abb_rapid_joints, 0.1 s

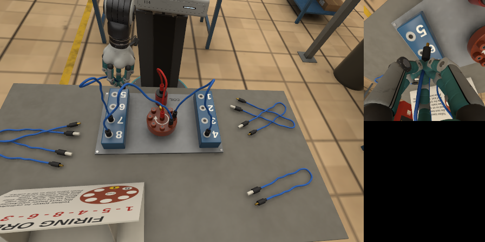R joints 10 25 118 -13 29 -12, 544 -114 978, 13 -13 -98, 97 22 10, 7, tips 0 -10 146, 7 -2 143, 4 9 146, -8 12 146, -12 -5 145. Torso joints 755. Base. Camera 1055 63 1537, -54 9 -84, -2 99 12
MoveAbsJ [10.3,24.7,118.4,-12.7,28.6,-11.9], vmax, fine, tool0;
g_MoveTo 7.0;
Set_thumb [0.0,-10.1,145.7];
Set_index [7.5,-2.2,143.4];
Set_middle [4.4,9.1,146.0];
Set_ring [-8.1,11.7,145.7];
Set_little [-11.9,-4.9,144.8];
Set_torso [755.0];
Set_base [0.0,0.0,0.0];

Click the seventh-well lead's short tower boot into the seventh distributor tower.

MoveAbsJ [6.9,24.3,118.3,-12.8,26.5,-12.6], vmax, fine, tool0;
g_MoveTo 0.0;
Set_thumb [0.0,-5.7,143.1];
Set_index [6.1,-2.1,143.1];
Set_middle [1.7,2.9,142.5];
Set_ring [-5.4,7.2,142.6];
Set_little [-8.4,-2.8,142.7];
Set_base [-0.1,-0.1,0.0];
